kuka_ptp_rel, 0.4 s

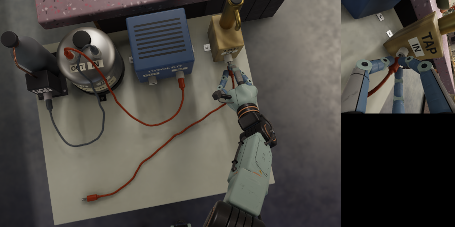R joints 37 56 83 -60 -42 98, 644 -342 64, 88 3 -48, 26 -87 43, 12, tips 0 -17 145, 9 3 146, -13 9 146. Torso joints 251. Base. Camera 419 -118 1096, 12 -2 -99, -17 -99 0

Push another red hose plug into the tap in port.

PTP_REL {A1 -0.31, A2 1.40, A3 -1.68, A4 1.26, A5 -0.98, A6 -0.48}
GRIP(0.0)
SET_thumb({thumb_x 0.0, thumb_y 5.1, thumb_z -4.0})
SET_index({index_x -7.1, index_y -3.9, index_z -6.0})
SET_middle({middle_x 7.0, middle_y -4.0, middle_z -6.0})
SET_base({forward -0.3, left 0.0, turn_left -0.03})
